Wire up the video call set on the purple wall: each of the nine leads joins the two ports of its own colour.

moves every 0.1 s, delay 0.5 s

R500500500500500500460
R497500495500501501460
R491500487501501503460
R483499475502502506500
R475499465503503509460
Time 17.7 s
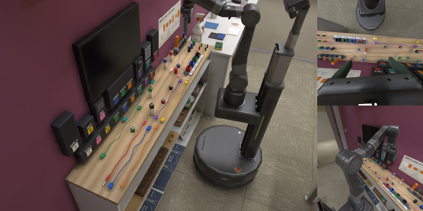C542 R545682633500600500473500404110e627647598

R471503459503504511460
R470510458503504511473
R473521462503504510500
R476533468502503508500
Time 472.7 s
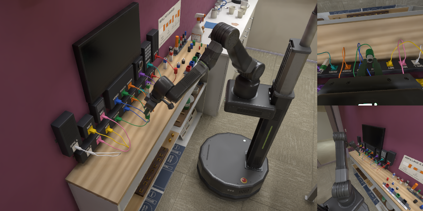C542 R483740501462591519457501410017e577642527

R493524500
R497526500
R499526500
R501526501
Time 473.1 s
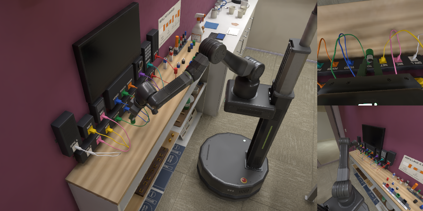C542 R464744496462591518457501410017e564658522

R501525501
R502523501
R502519501
R501510500
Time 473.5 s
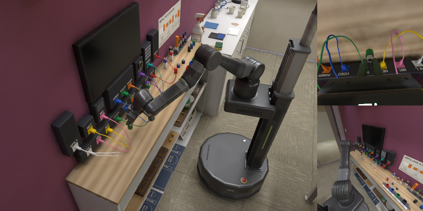C542 R459756495462591518458500409017e560666519

hold
hold
hold
hold
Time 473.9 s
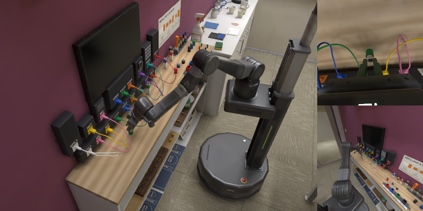C542 R459767495462591518457500409017e557671518

hold
R502498502
R502498503
hold
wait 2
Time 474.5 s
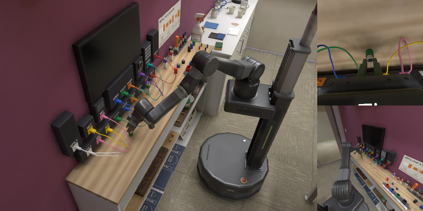C542 R459768495462591518458500409017e557673518

R501502501
R501505501
hold
hold
hold
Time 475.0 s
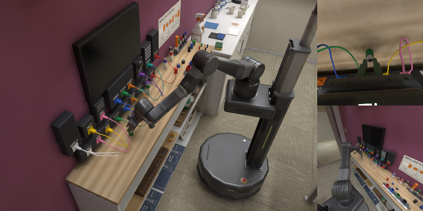C542 R459768495462591518458500409017e557672518

R502499500500500500508
hold
hold
R501499501
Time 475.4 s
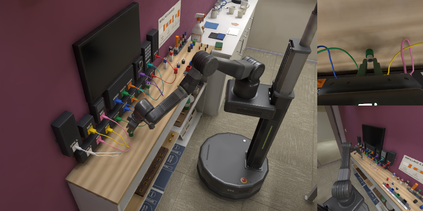C542 R459770496462591518458500409017e556673518

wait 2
R503494500
R507485498
R512472497
R516460498
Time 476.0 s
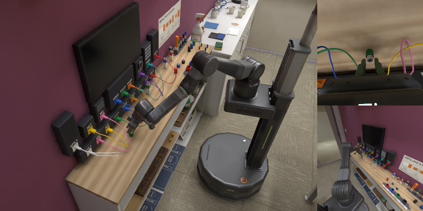C542 R460770495462591518458500409025e556673518

R519452504500500500505
R520449511
R520451518
R521454524
R523462532
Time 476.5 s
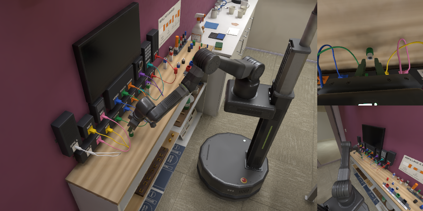C542 R462764494462591518458500409025e559669518

R525473540
R525484547
R525493550
R525498551
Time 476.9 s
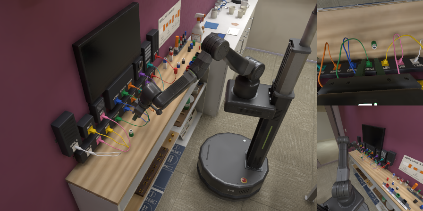C542 R470743498462591518458500409025e568652523

R525499550
R525499551
R525499551
R524499551
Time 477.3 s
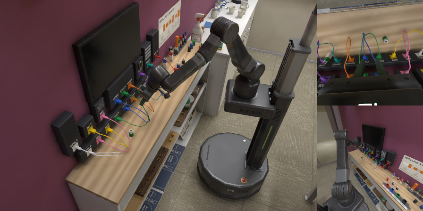C542 R480731514462591518458500409030e578636535

R524499551
R525500551
R525500551
R525499551
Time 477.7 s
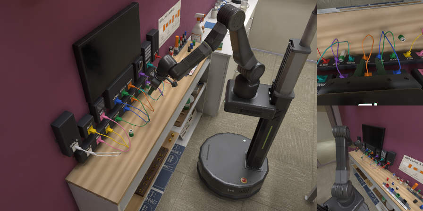C542 R490731536462591518458500409030e586627547

R525499551
R524499551
R524500551
R524500550
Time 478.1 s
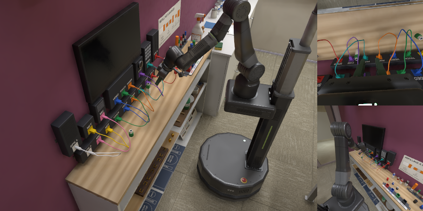C542 R499731555462591518458500409030e594621557

R524500550
R524499551
R525499551
R524499550
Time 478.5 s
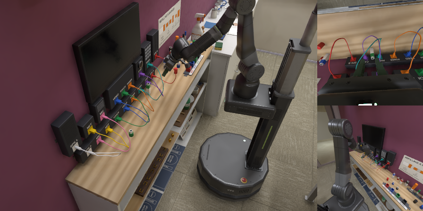C542 R511731580462591518458500409030e601617566

R524500550
R524500550
R524499551
R524499551
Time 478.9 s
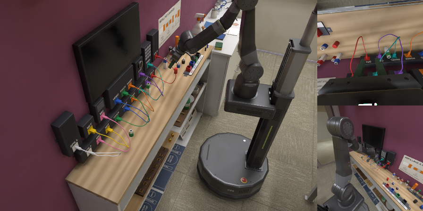C542 R521731601462591518458500409030e607615574

R524500550500501500500
R523500550
R524500550
R524500550
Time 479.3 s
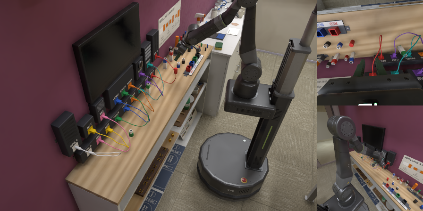C542 R531732623461591518458500409030e611614580

R523500550
R517502551
R508506552
R495511550
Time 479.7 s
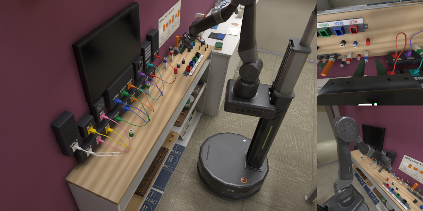C542 R541731645461590517457499410030e612614588

R481516545
R470519539
R465520535
R463520533
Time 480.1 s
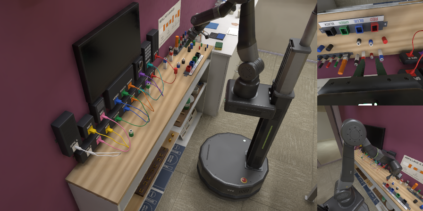C542 R550732667461590517457499410030e611617598

R464519531
R469516526
R476512519
R485506511
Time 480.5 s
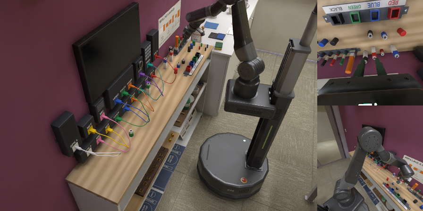C542 R544739687462591517457499410030e601625614

R494502504
hold
hold
hold
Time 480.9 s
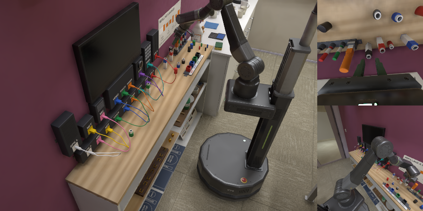C542 R529747701462591517457499410030e589638626

hold
R501499497
hold
R500499497
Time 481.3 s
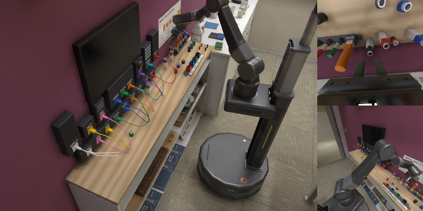C542 R525749704462591518457500410030e586641629

hold
hold
hold
R499507501
R497515502500499500500
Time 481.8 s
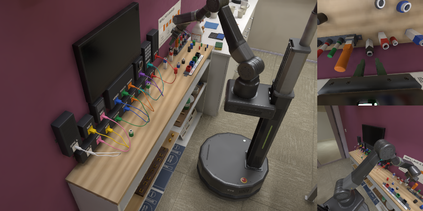C542 R525749704462591518457500410030e586641628

R497518502
R499515500
R501509499
hold
hold
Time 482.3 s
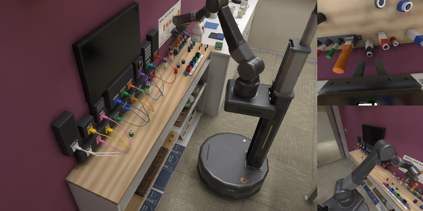C542 R524752704462591518457500410030e585642629

R501499499501500500497
hold
hold
R500498499500500500497
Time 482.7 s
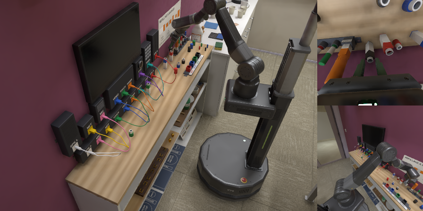C542 R523757705461591517458499409030e583646631

hold
R501499498500500500497
hold
R500499499500500500497
hold
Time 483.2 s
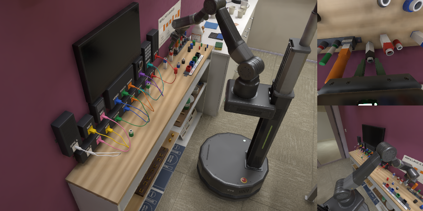C542 R523757705462591518458500409027e583646631

R501499499500500500497
hold
R501499499500500500497
R500497499
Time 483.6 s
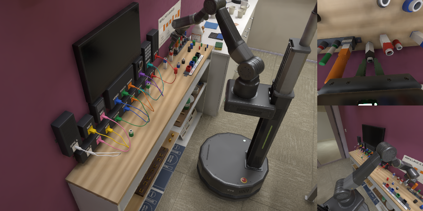C542 R523757705462591518458500409021e583646631

R500488499
R501476499
R501462498
R502452497
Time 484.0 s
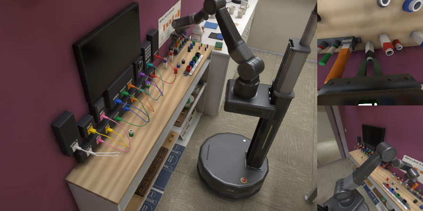C542 R523757705462591518458500409018e583646631

R508448492
R516452485
R527465474
R536480466
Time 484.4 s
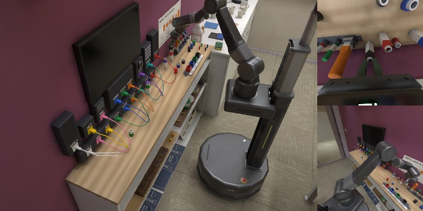C542 R523753705462591518458500409017e584644630

R540492461
R541498460
R541500460500500500500
R541500460
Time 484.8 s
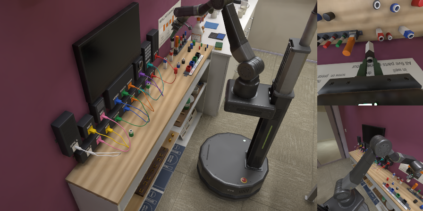C542 R527732702462591518458500409017e592633622

R540500459
R537501457
R525503452
R510506448
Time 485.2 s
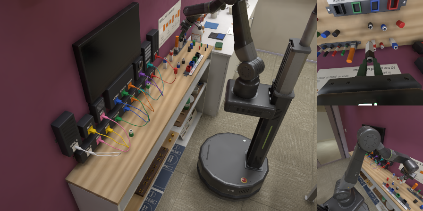C542 R543727686461591518458500409017e605622609

R494509447
R483511448
R478511449
R477511449
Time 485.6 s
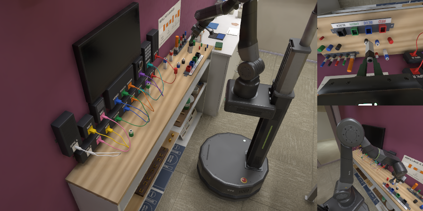C542 R559728669461590518458500409017e617615596

R477511449
R477511449
R476511450
R476512450
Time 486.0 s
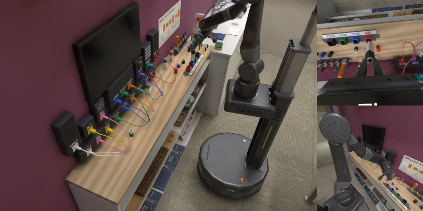C542 R560731649462590518458500409017e622612585

R476512449
R477512449
R477512449
R476512450
